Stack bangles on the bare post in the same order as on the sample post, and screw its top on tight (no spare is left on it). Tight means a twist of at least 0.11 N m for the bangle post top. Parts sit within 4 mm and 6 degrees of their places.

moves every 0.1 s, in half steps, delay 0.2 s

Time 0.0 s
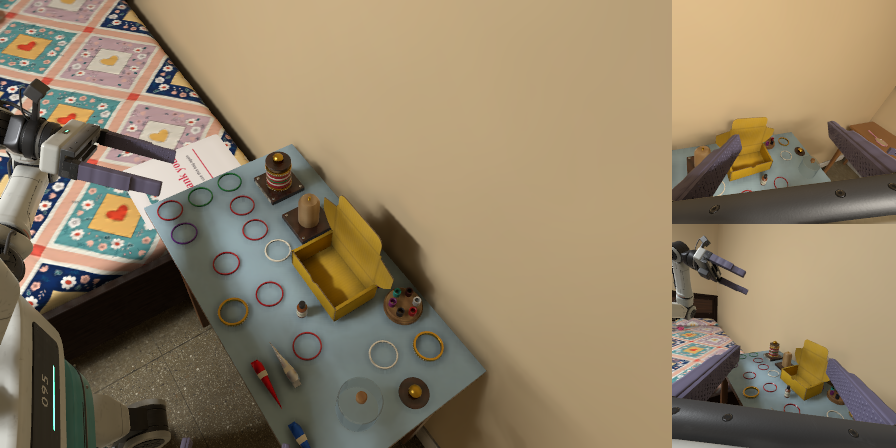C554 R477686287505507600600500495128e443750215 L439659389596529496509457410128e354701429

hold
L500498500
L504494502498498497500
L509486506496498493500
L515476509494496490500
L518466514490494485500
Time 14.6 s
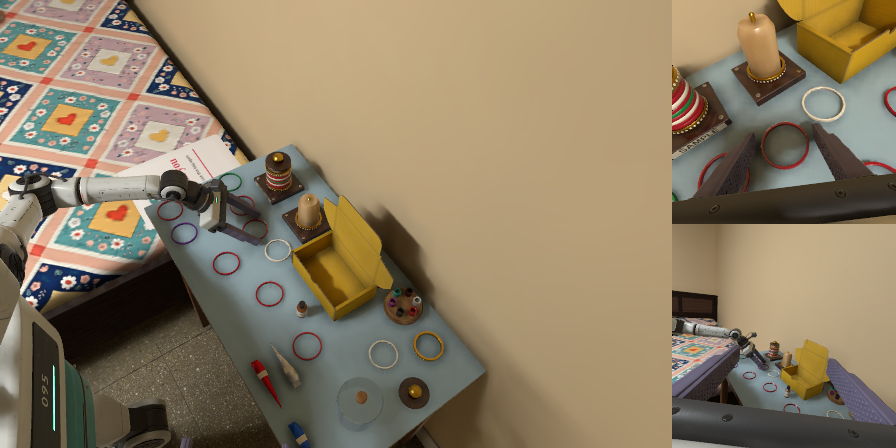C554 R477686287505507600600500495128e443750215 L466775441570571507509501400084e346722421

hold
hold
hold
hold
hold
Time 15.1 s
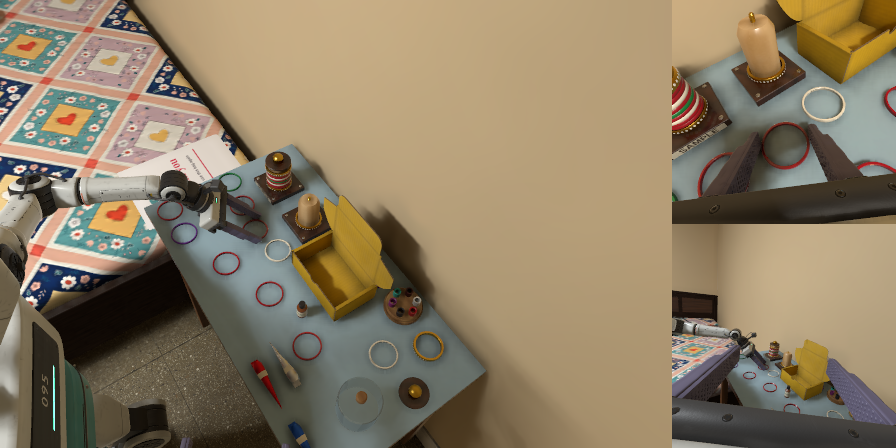C554 R477686287505507600600500495128e443750215 L466775441570571507509501400071e346722421

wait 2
L500482500
L503458501
L517432504
L533416508
L550414511
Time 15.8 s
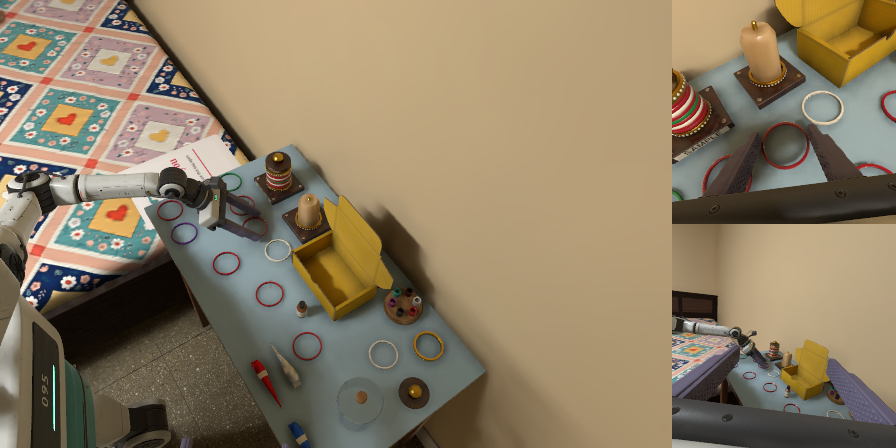C554 R477686287505507600600500495128e443750215 L466771442570571507509501400071e345720422

L564418516
L577428518499500498500
L587438518
L594460521
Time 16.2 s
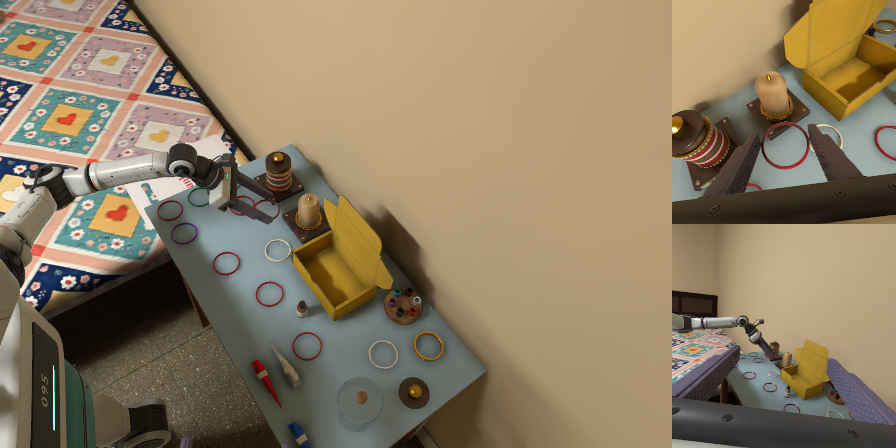C554 R477686287505507600600500495128e443750215 L477753444570572507509500400071e358719424

L591480521
L573494515
L550500511
L523502507
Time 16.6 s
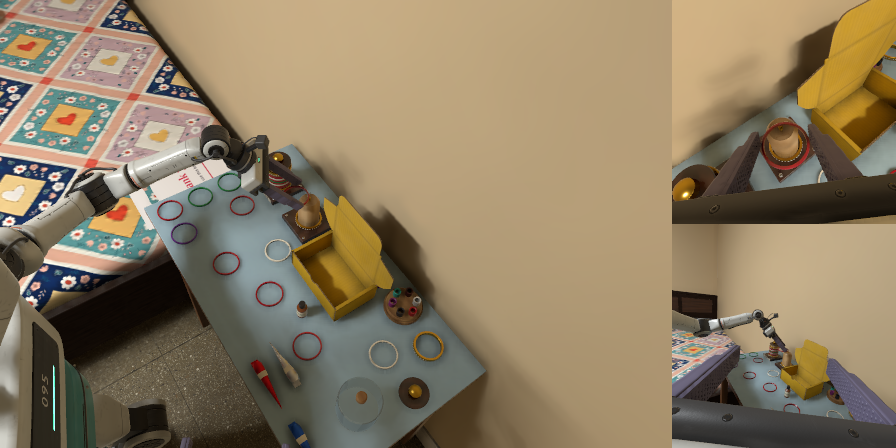C554 R477686287505507600600500495128e443750215 L496744448570572505508499400071e382720422

hold
hold
hold
L501514502
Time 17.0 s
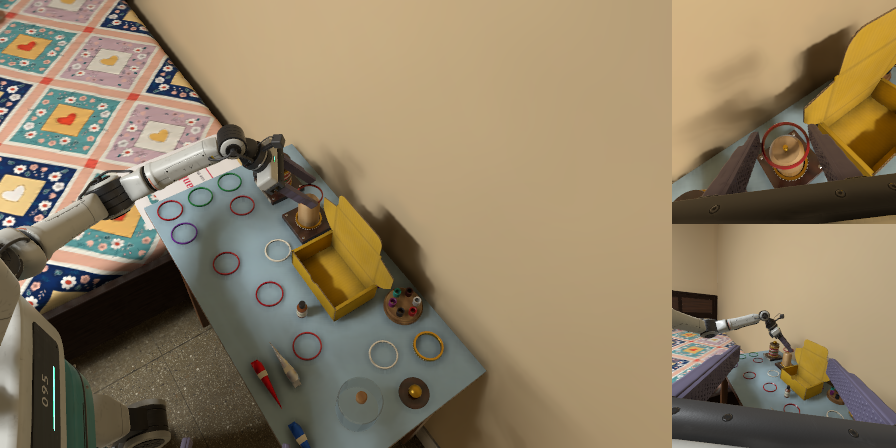C554 R477686287505507600600500495128e443750215 L503744449570571506509500400071e388719420

L501530502
L500538500
L500540500
L500546500
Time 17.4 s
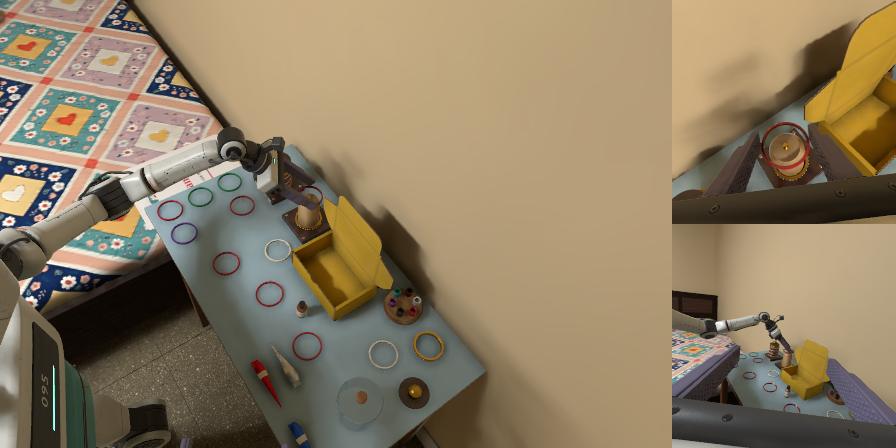C554 R477686287505507600600500495128e443750215 L503747450570571506509500400071e388720420

L500554500
L500558500
L500556500
L500546500
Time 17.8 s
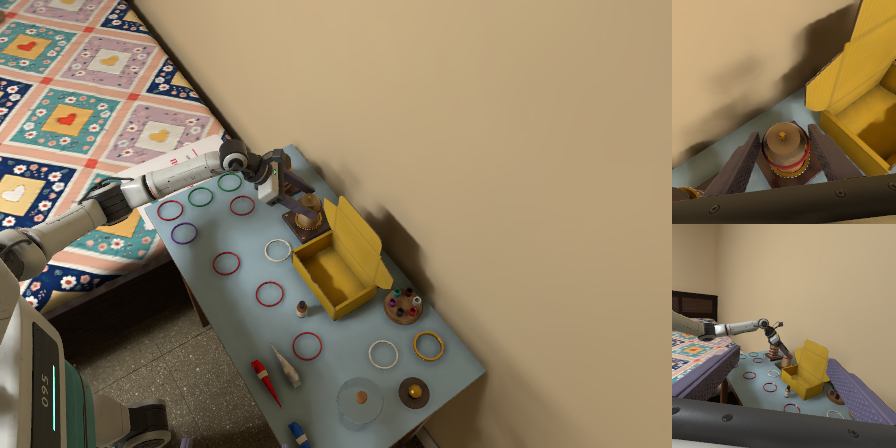C554 R477686287505507600600500495128e443750215 L503758450570571506509500400071e387724419

L500530500500500500512
L499516498
L500504500e504506495
hold
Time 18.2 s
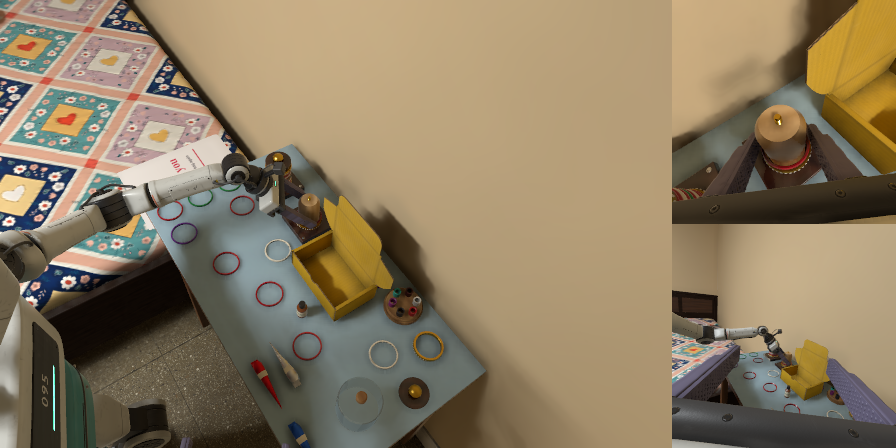C554 R477686287505507600600500495128e443750215 L503768450570571506509500400071e386727417

hold
hold
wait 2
L482498497
L462496496
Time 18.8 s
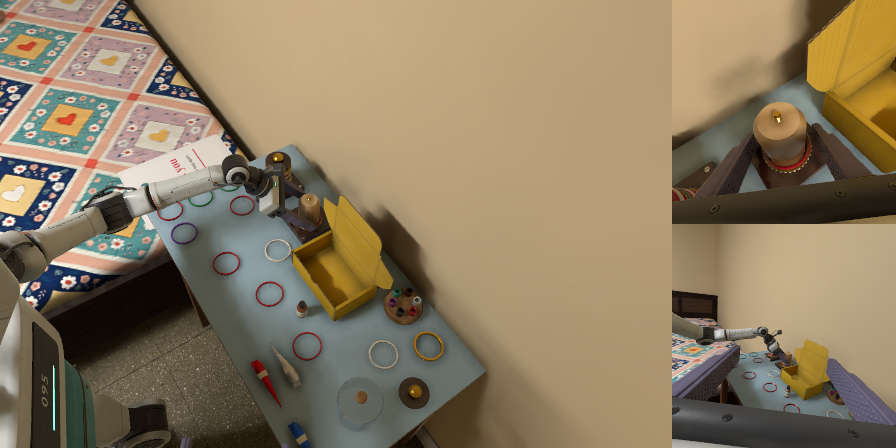C554 R477686287505507600600500495128e443750215 L503768450570571506509500400083e387728416

L437494497
L418492502
L407494509500502500500
L402498517
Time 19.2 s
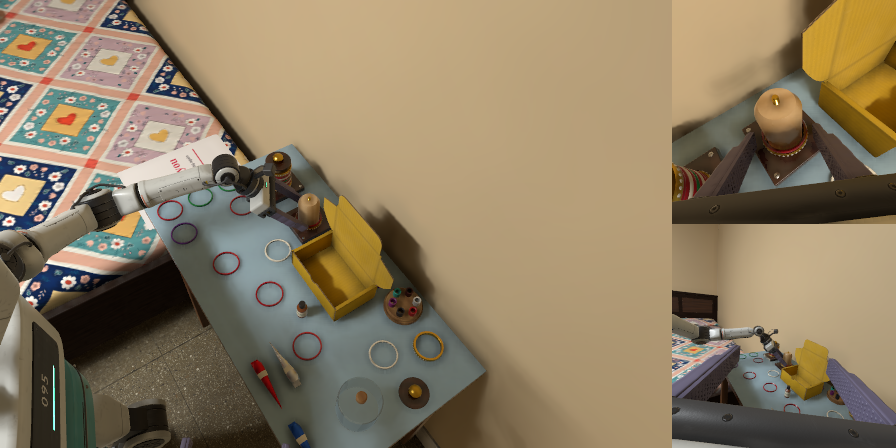C554 R477686287505507600600500495128e443750215 L495767449570571507509500400083e377728419

L402502528498504501500e409466513
L407504537498506501500e420464508
L414506540500504500500e429464504
L423506539500504500500
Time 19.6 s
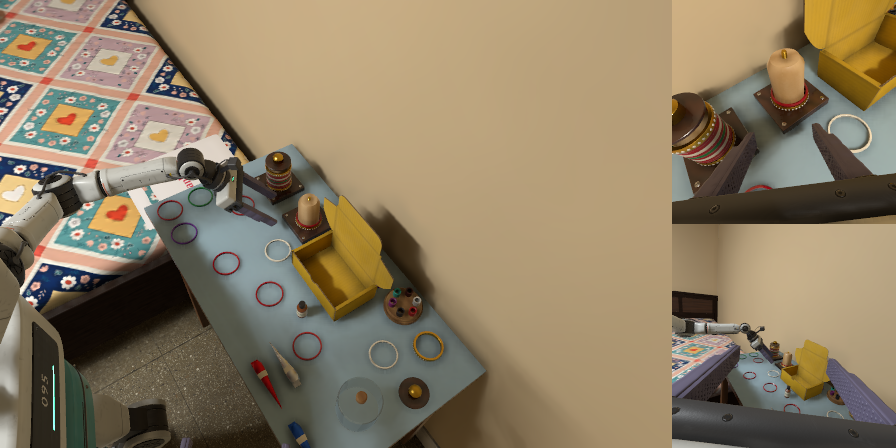C554 R477686287504507600600500495128e443750215 L474767453570571506508500400083e356722423

L441506530
L461504520500502500500
L480502510
hold
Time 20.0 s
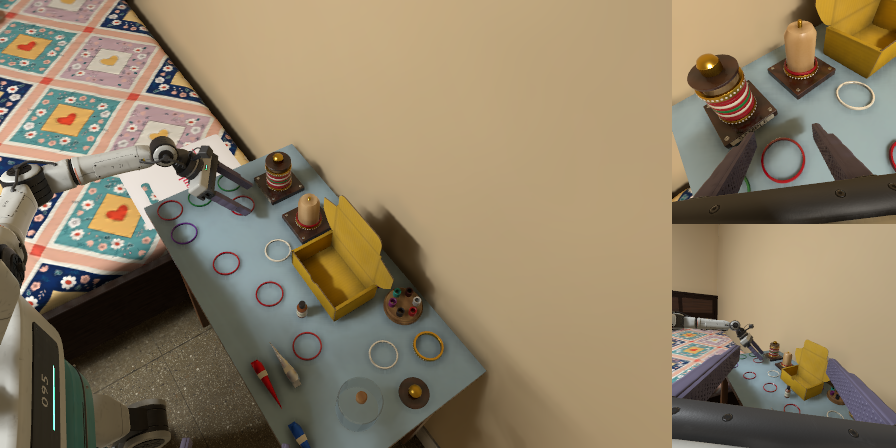C554 R477686287505507600600500495128e443750215 L457768461571571503505500400083e343716423

hold
hold
L502518499
L502534499
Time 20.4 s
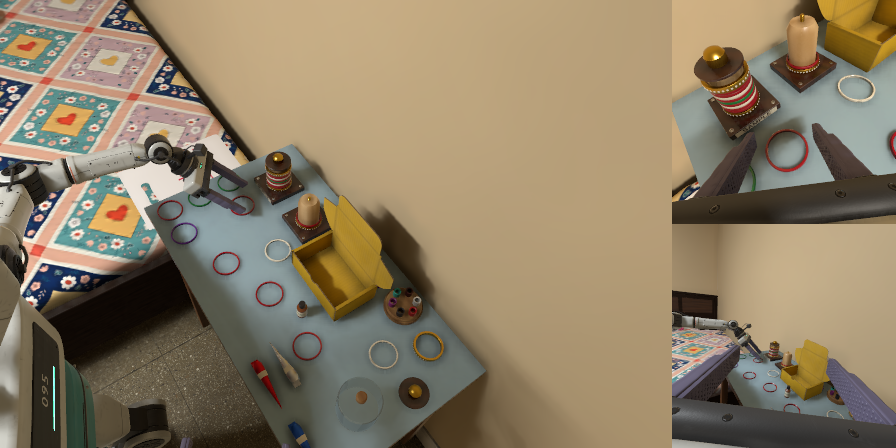C554 R477686287505507600600500495128e443750215 L455768462571571503504500400083e342715423

L503536501
L500526500
L500514500
hold
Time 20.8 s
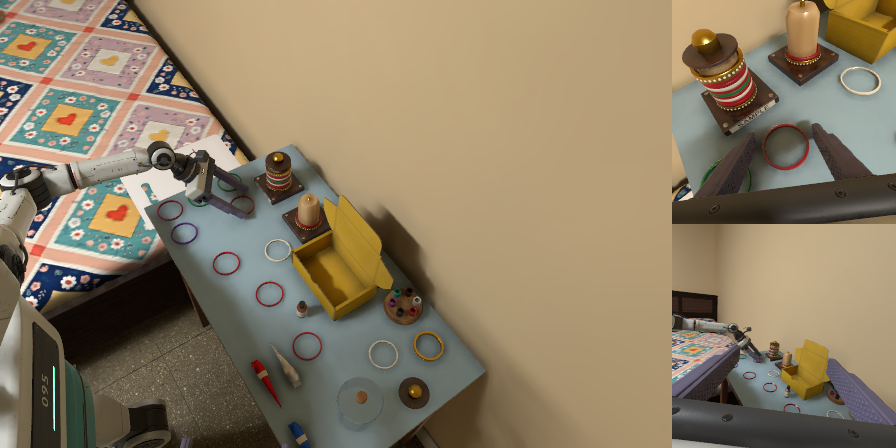C554 R477686287505507600600500495128e443750215 L455774462571571503504500400083e343718422

hold
L500500500500500500485
hold
hold
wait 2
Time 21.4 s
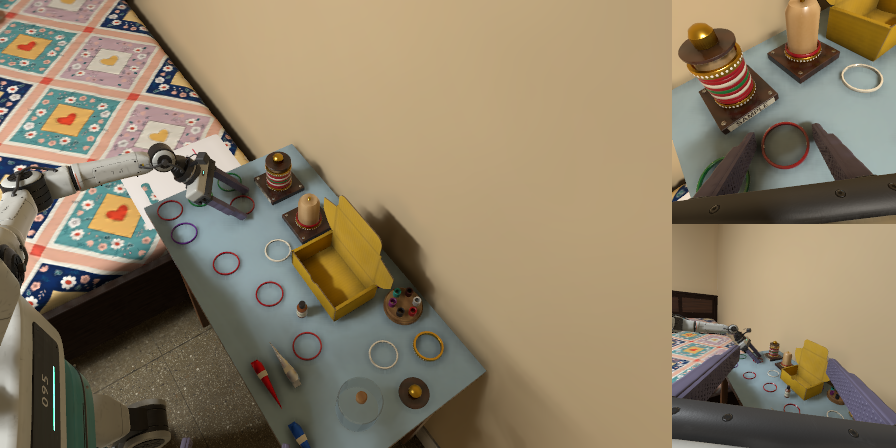C554 R477686287505507600600500495128e443750215 L455775462571571503504500400082e343719422

hold
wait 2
L500482500
L503460498
L520438490
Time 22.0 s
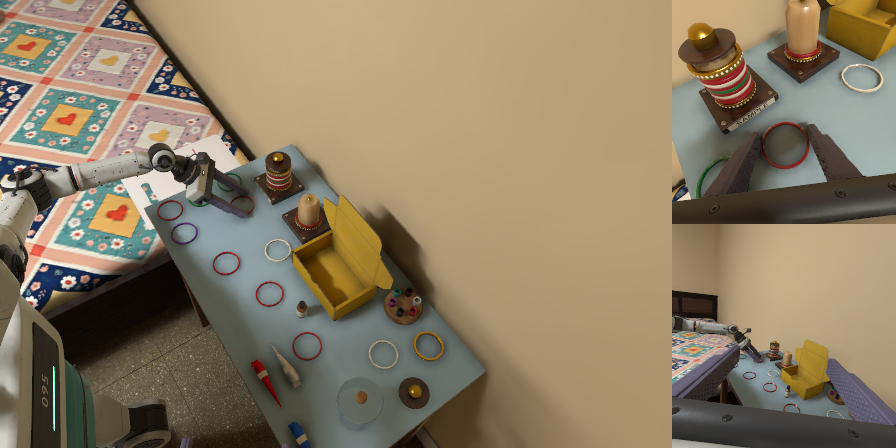C554 R477686287505507600600500495128e443750215 L455775462571571503504500400070e343719422

L538426481500498500500
L557426474
L572434469500498500500
L579438464
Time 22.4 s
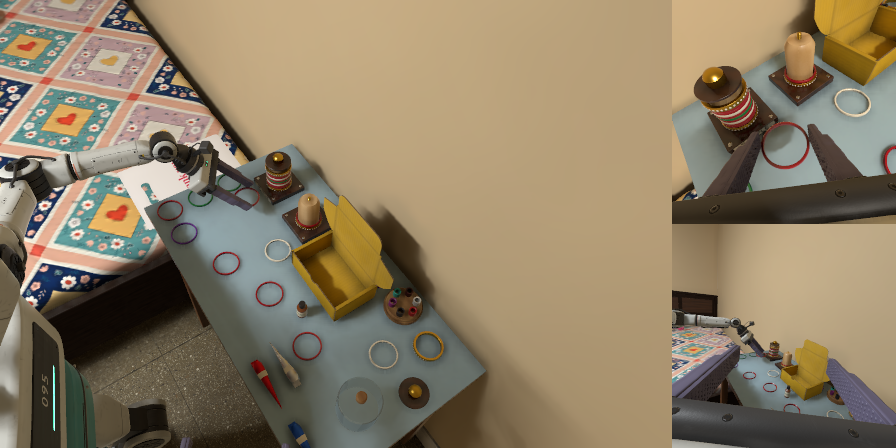C554 R477686287505507600600500495128e443750215 L461761459571571504505500400070e344713424

L582442465499498498500
L586448472499496498500
L593460479
L597474486502498499500
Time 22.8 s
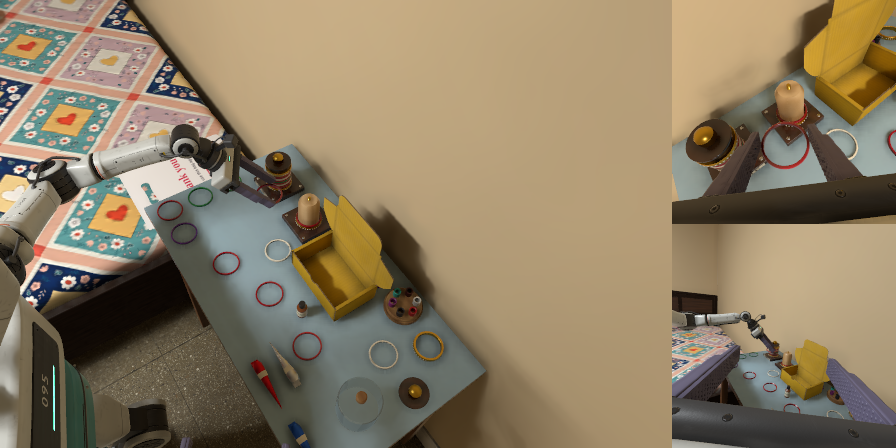C554 R477686287505507600600500495128e443750215 L478748452571571505507500400070e358715426

L593488494
L571498500
L545504505
L521504503
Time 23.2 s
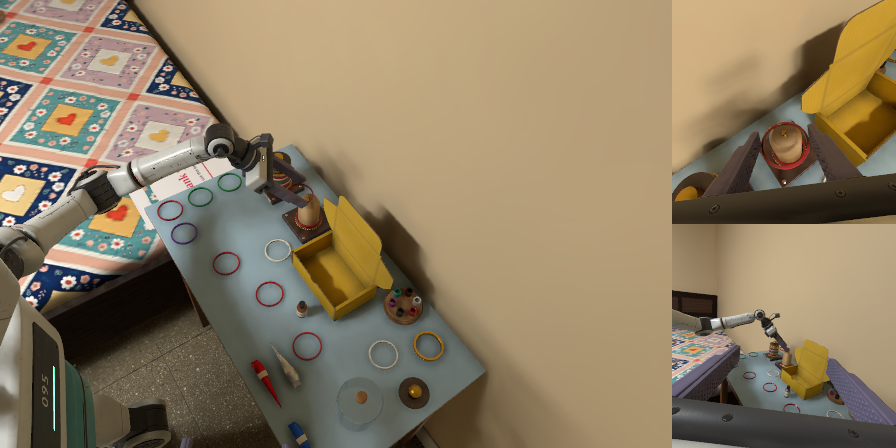C554 R477686287505507600600500495128e443750214 L499744449570571506508500400070e381718423

hold
hold
hold
L501514502
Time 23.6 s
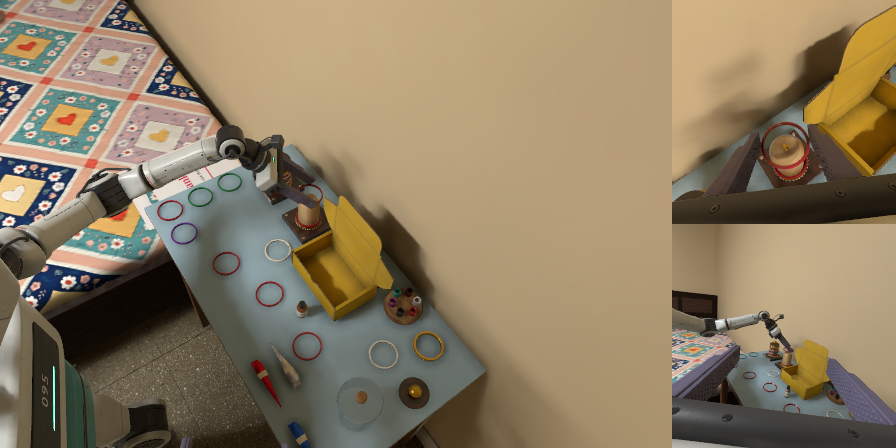C554 R477686287505507600600500495128e443750215 L503744449571571506508500400070e387718421

L501528502
L500536500
L499538498500498500500
L500544500
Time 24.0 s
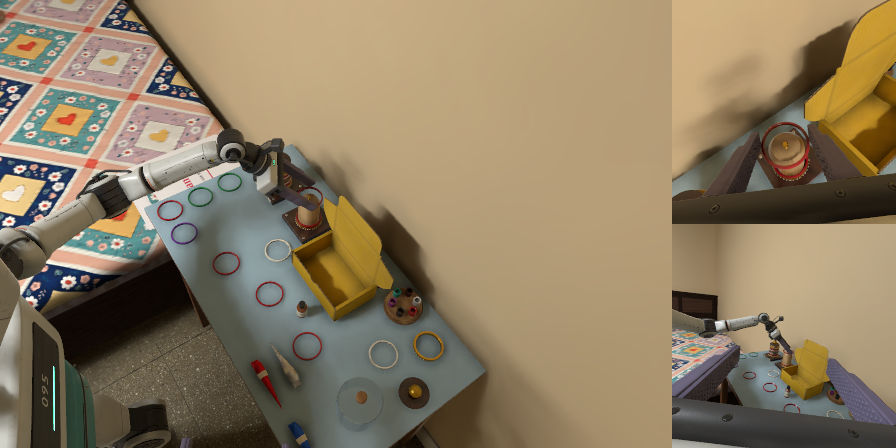C554 R477686287505507600600500495128e443750215 L503748450571570506508500400070e387719421

L500550500
L500552500
L500552500e500524486
L500542500
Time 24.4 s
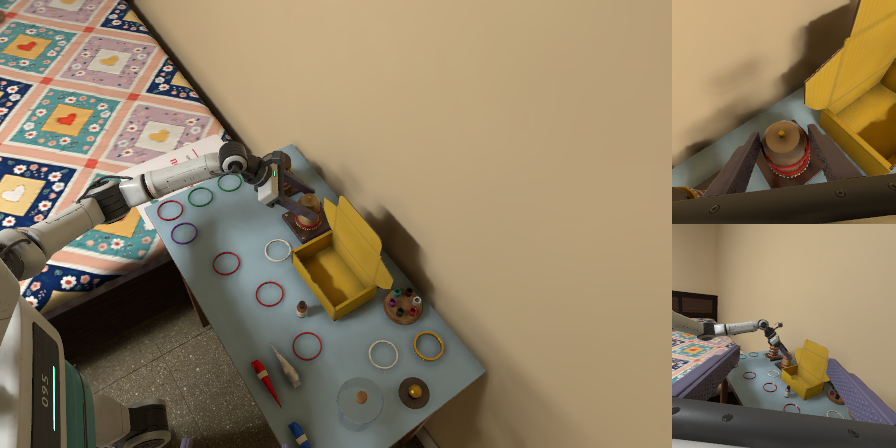C554 R477686287505507600600500495128e443750215 L503759450571571507509500400070e386723419

L500530500500500500513
L498514501
L500504500
hold
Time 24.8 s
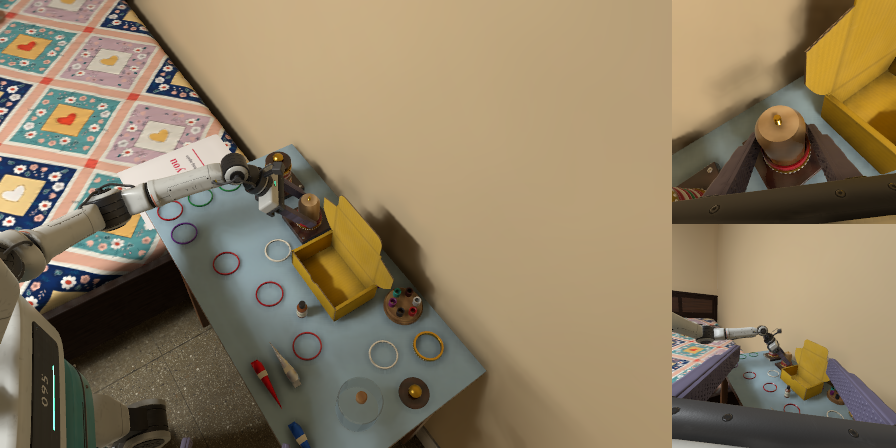C554 R477686287505507600600500495128e443750215 L503767450571571507509500400070e386727417

hold
hold
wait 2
L483498499
L462496496
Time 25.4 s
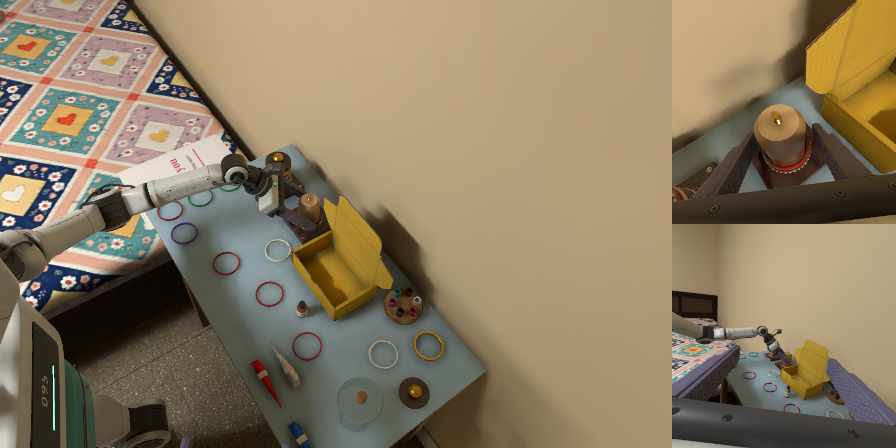C554 R477686287505507600600500495128e443750215 L503767450571571507509500400083e386727417

L437496490
L421496479
L423498456498504501500
L437502433498506501500
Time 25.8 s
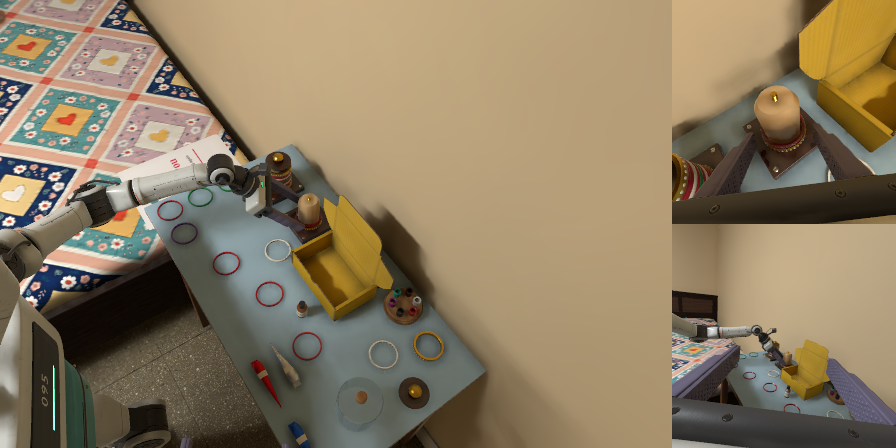C554 R477686287505507600600500495128e443750215 L492766448571570507509501400083e376727420

L463508419500508500500
L490512417500508500500
L506510435498506501500
L510508456498504501500
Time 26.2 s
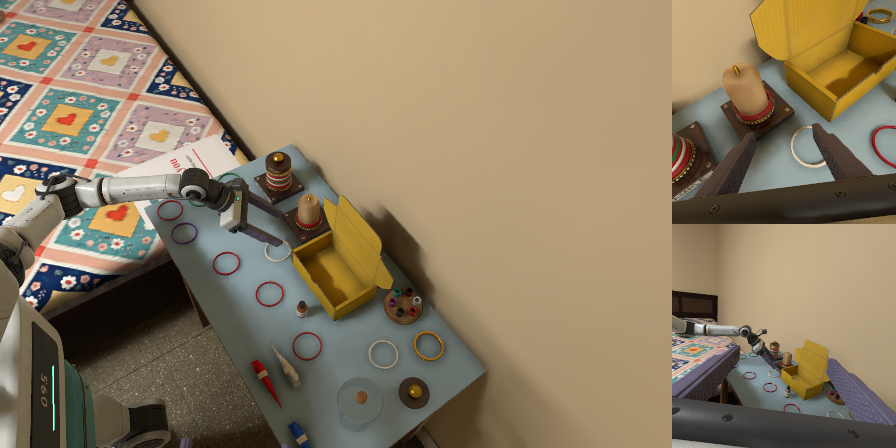C554 R477686287505507600600500495128e443750215 L481767433571570504505501400083e359724422

L505504478
hold
hold
hold
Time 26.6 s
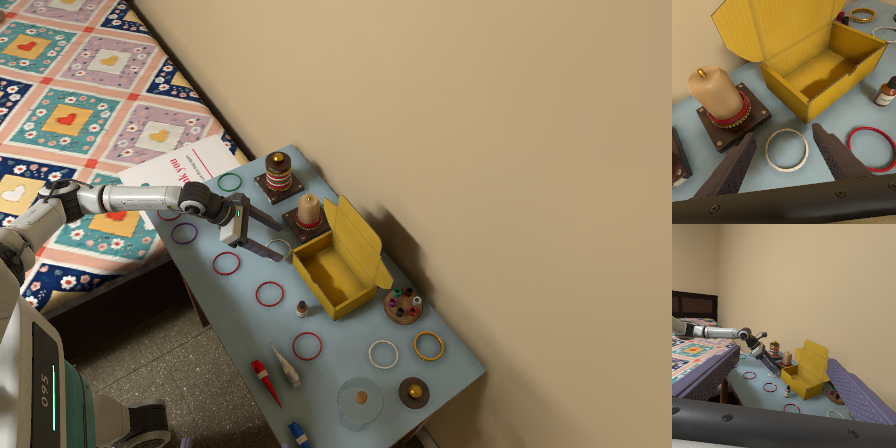C554 R477686287505507600600500495128e443750215 L482768425571571502503500400083e360726421

hold
L503516501
L503532501
L502536499
L501528497
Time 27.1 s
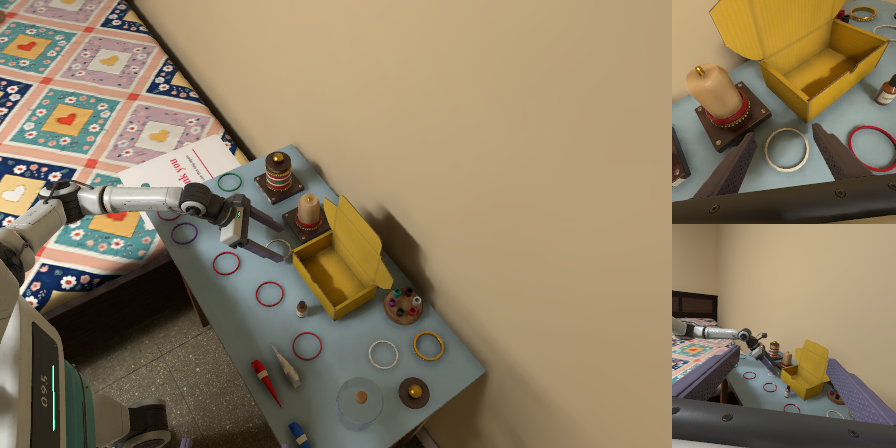C554 R477686287505507600600500495128e443750215 L483771425571571502503500400083e360727421

L500516500
hold
hold
L500500500500500500485
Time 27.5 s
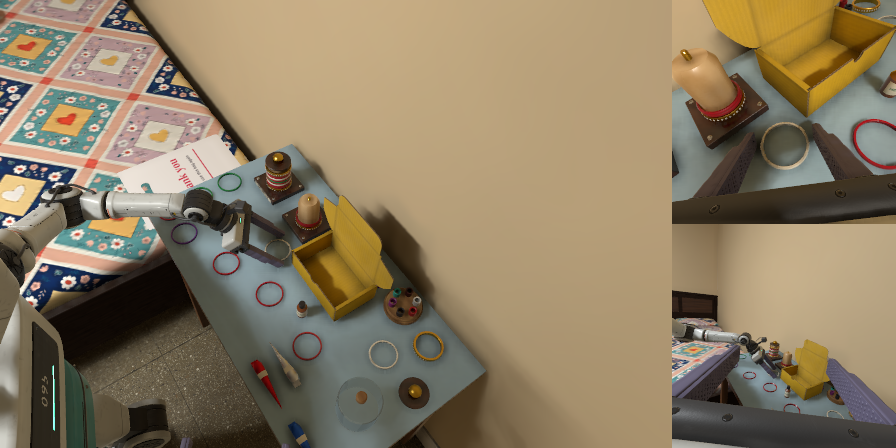C554 R477686287505507600600500495128e443750215 L483775425571571502503500400083e360729419

hold
hold
hold
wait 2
L500500500500500500497
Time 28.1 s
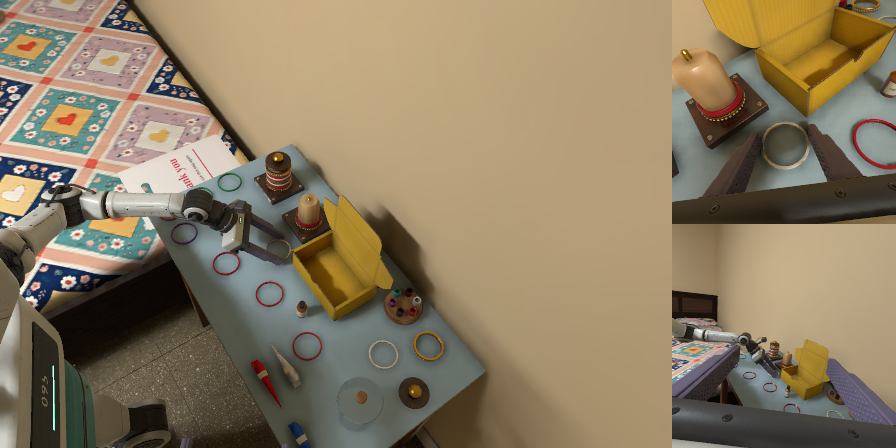C554 R477686287505507600600500495128e443750215 L483775425571571502503500400070e360729419

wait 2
L500482500
L499460503
L500432512
L501416521
L506408536500498500500
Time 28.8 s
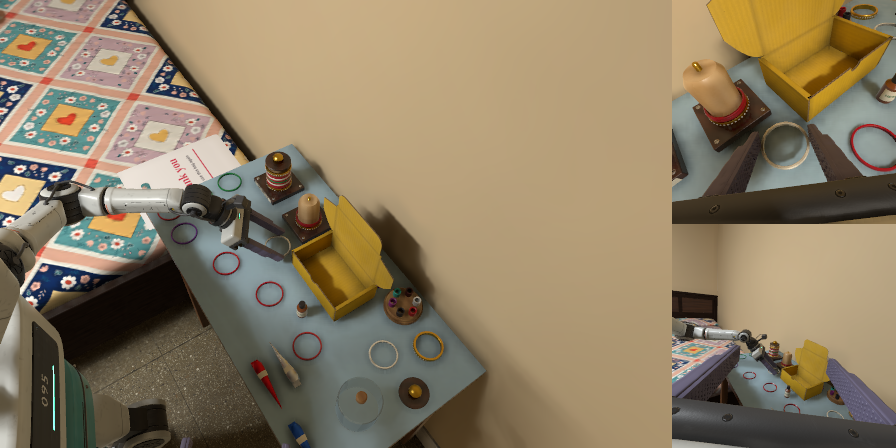C554 R477686287505507600600500495128e443750215 L483769425571571502503500400070e360727420

L514414548500496500500
L533428560500494500500
L550444565500494500500
L565468563500496500500
